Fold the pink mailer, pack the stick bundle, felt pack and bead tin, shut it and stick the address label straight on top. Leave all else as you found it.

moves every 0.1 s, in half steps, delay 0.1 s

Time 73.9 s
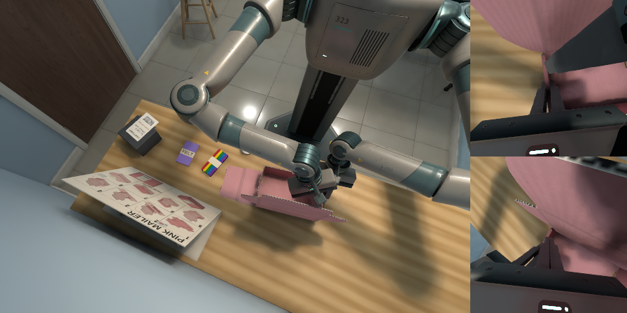C567 R553706290532591474405530489000e458635349 L560723295490590458404502526009e632630280

R379488549512512510500 L500500502500500498505
R377494551512512510500
R377496551512512510500
R377496551512512512500
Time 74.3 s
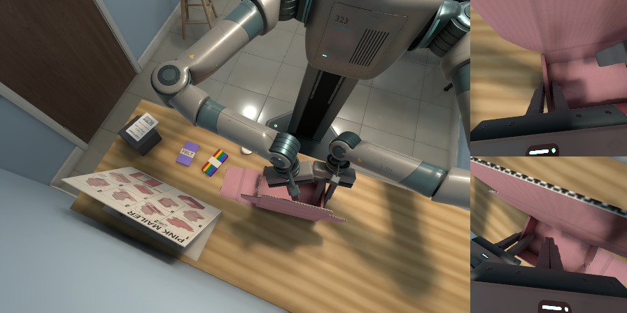C567 R533703297525594478403525497000e446629359 L560723296491590458404502526019e631630280

R379496551514512512500e448474567
R379496551514512512500
R379496549514512510500
R379496549512512510500
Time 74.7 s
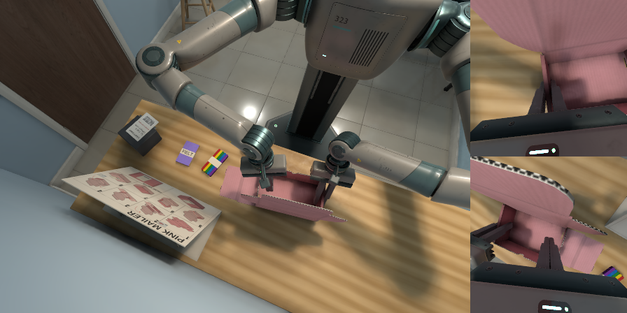C567 R512702305518597483402519506000e436625372 L560723296491590458404503526014e631630280

R377498551512512510500
R379502551512512512500e466486567
R385518547512512512500e472492559
R393538541512512512500
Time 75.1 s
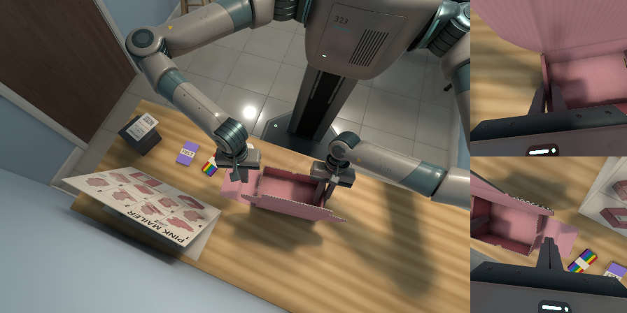C567 R488702314511599489402512515000e428622388 L560723296491590458404503526014e631630280

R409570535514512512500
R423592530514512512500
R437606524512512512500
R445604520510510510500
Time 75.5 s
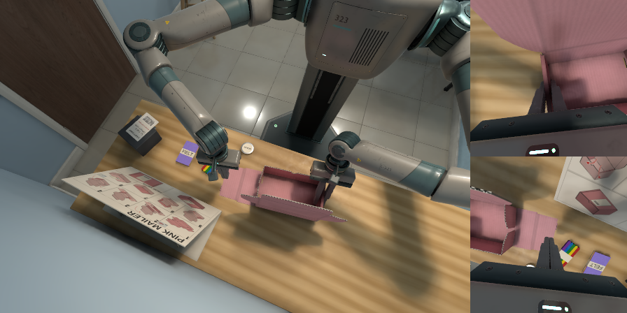C567 R473714320504600496403504522000e426628392 L560723296491590458404503526014e631630280

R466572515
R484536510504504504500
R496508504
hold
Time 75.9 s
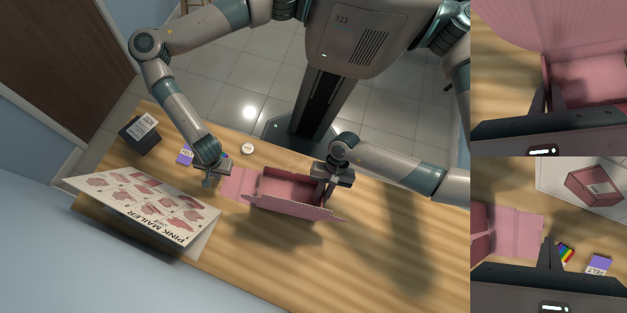C567 R467726322500600500403500526000e426632392 L560723296491590458404503526014e631630280

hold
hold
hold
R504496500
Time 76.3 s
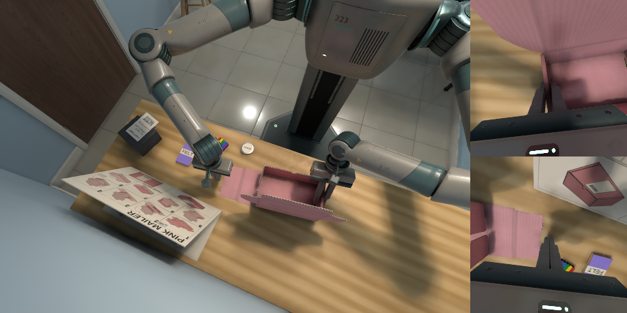C567 R467726322500600500403500526000e426632392 L560723296491590458404503526014e631630280

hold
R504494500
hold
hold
